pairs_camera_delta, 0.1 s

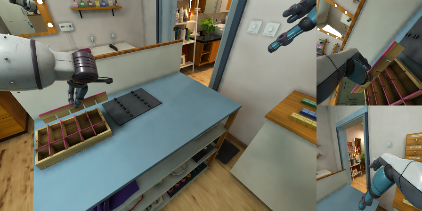R 344 -209 368, -30 12 95, 57 -77 28, 119, tips 21 -14 152, 30 130 154, 6 130 155. L -388 -10 635, -38 83 42, 58 56 -59, 0, tips 22 -50 153, 30 -68 154, 6 -69 155. Base. Camera 1398, 0 -77 -63

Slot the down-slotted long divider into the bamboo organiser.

R: position x=+0 y=+0 z=+0 rotation rx=-0.1 ry=+0.2 rz=+0.0 thumb thumb_x=+0 thumb_y=+0 thumb_z=+0 index index_x=+0 index_y=+0 index_z=+0 middle middle_x=+0 middle_y=+0 middle_z=+0 | L: position x=-28 y=+27 z=-20 rotation rx=-0.5 ry=-0.1 rz=+0.6 grip=+1 thumb thumb_x=+2 thumb_y=-19 thumb_z=-7 index index_x=-1 index_y=+10 index_z=-4 middle middle_x=+0 middle_y=+7 middle_z=-3 | base forward=+0 left=+0 turn_left=+0.0
